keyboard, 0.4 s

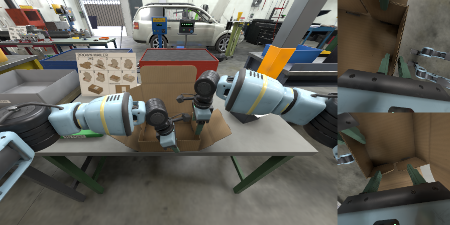R 126 381 350, -1 100 4, -1 -4 100, 71. L 32 430 268, 35 94 -2, 2 -2 -100, 24. Base. Head 0 41. Camera 468, 0 66 75, 100 0 0

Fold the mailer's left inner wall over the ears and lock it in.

R> x1 L> a7 r20 s1 i1 z7
